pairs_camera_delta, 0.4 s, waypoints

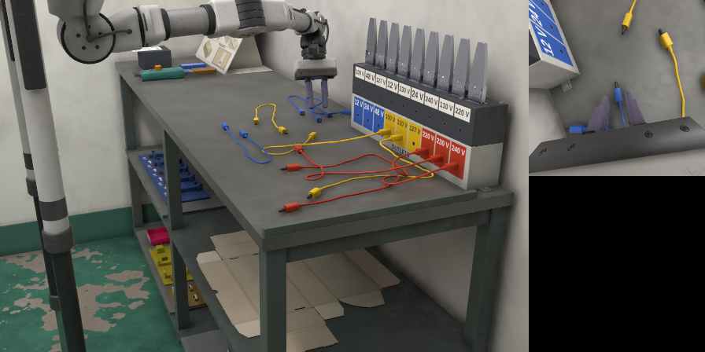R 149 -200 1734, 8 100 -6, -99 7 -14, 28. Base. Camera 489, -1 -93 -36

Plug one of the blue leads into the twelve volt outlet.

position x=+1 y=+34 z=+6 rotation rx=+0.0 ry=+1.9 rz=+0.7
